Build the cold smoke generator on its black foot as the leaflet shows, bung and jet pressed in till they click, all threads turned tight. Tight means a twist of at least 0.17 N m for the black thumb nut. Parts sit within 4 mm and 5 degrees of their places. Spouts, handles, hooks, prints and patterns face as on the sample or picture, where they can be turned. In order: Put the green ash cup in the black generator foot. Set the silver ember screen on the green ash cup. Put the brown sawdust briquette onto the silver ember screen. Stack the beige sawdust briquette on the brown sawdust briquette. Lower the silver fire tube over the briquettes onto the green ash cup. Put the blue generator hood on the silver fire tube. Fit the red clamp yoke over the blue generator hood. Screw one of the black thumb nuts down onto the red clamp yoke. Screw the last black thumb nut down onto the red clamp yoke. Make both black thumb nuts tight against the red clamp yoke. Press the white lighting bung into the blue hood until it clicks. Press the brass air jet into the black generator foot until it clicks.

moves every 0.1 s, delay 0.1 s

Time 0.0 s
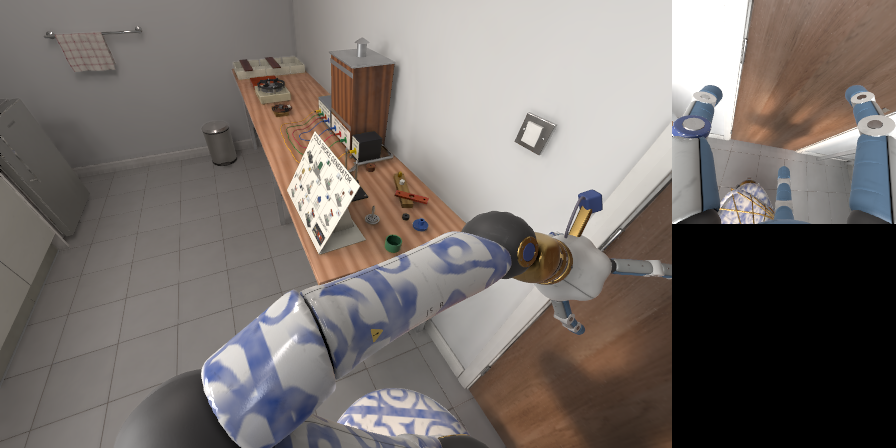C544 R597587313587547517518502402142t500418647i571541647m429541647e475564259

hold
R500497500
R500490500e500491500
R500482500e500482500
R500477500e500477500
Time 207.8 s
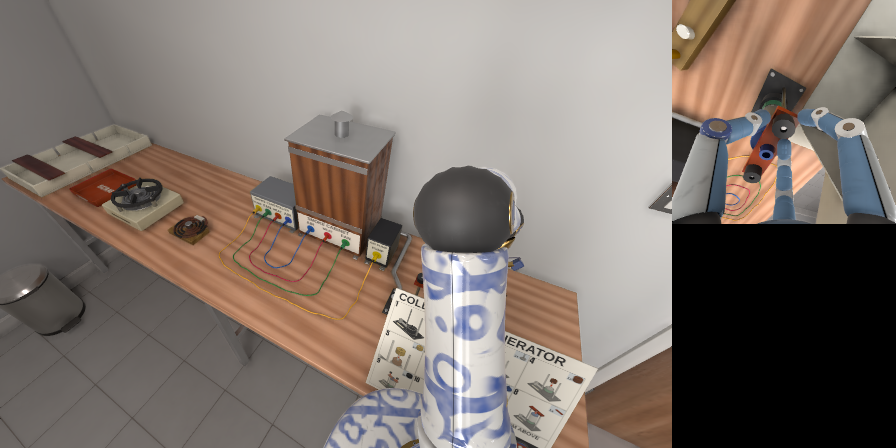C544 R581657353501600500450501413038t500474647i523513646m477514647e532549305

R500500500500468500500
R500499500500461500500
R500499500500460500500
R500500500500460500500
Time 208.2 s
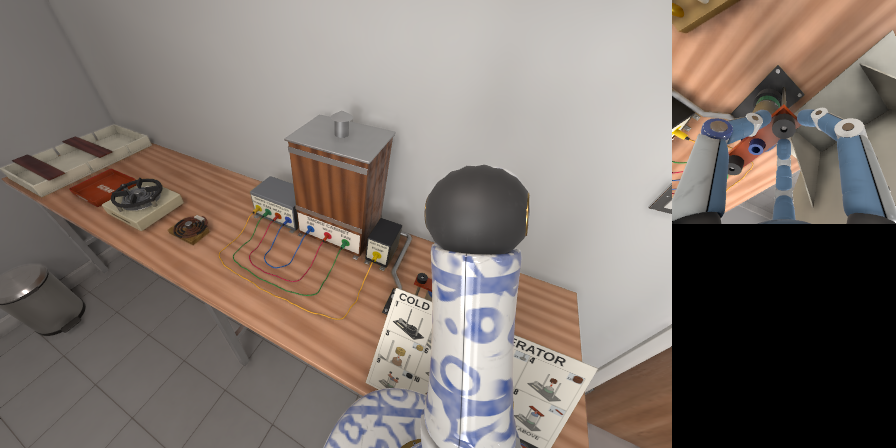C544 R581657353501600500495500400036t500474647i523513646m477513647e537547303

R500500500501463501500
R500500500501477501500
R500500500500492500500
hold
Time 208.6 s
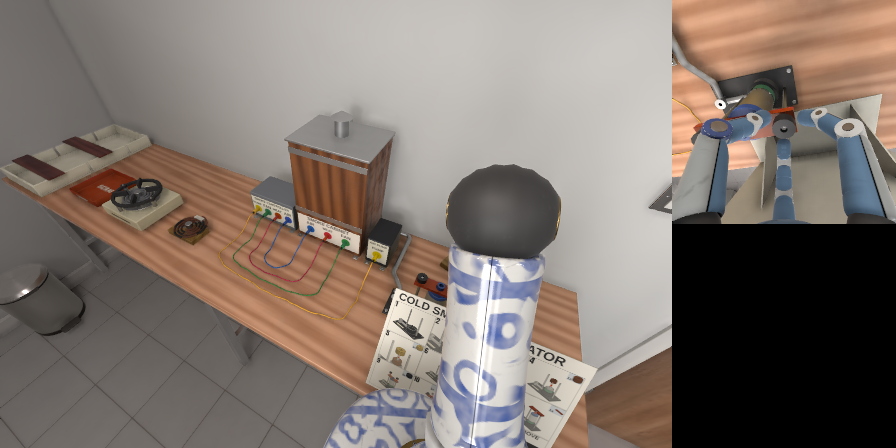C544 R581657353500600501536501407036t500474647i523513646m477513647e539547302

R500499500500500500500t500504500i498499500m503499500
Rt500506500i496498500m504498500
Rt500506500m504498500
Rt500506500i496498500m504497500
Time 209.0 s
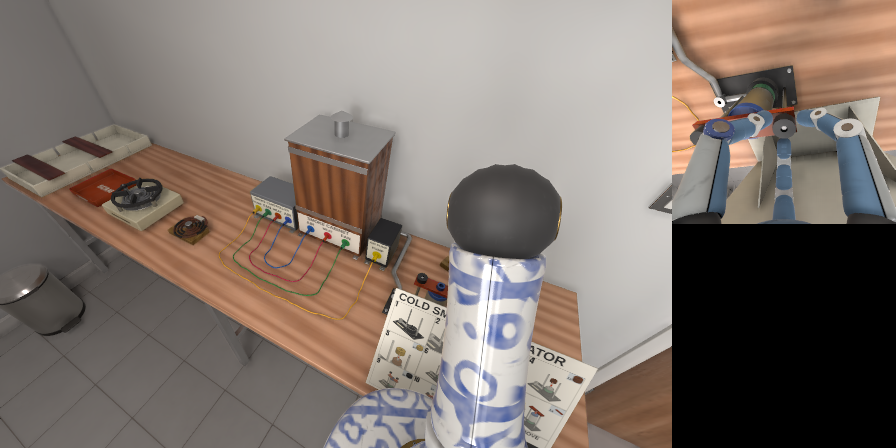C544 R581657353500600501537501407030t500479647i521512646m480512647e539546302

Rt500501499i496498500m504497500
Rt500500499i496498500m504497500
Rt500502499i500499500m501500500
Rt500513495i488493494m513493493
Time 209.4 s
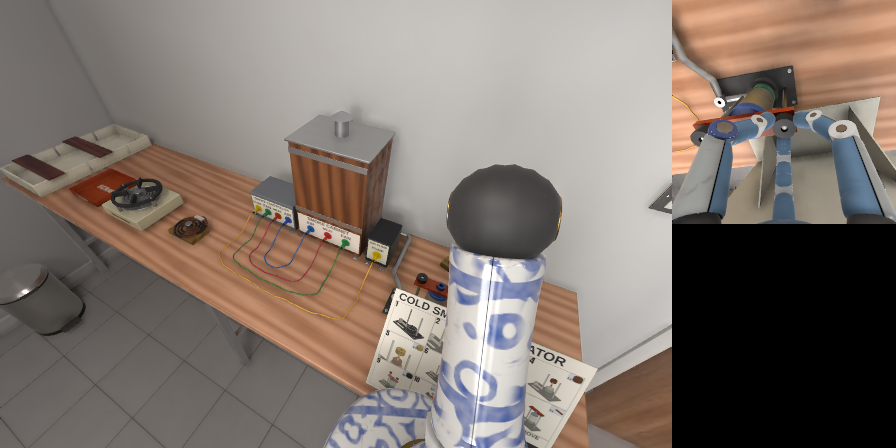C544 R581657353500600501537501407022t500482647i517510646m484509646e539546301

Rt500523489i476487485m525486484
Rt500529483i468482476m532481475
R500499499500501500500
R500499499500507500500t500527484
R501499499500514500500
R501499499500519500500
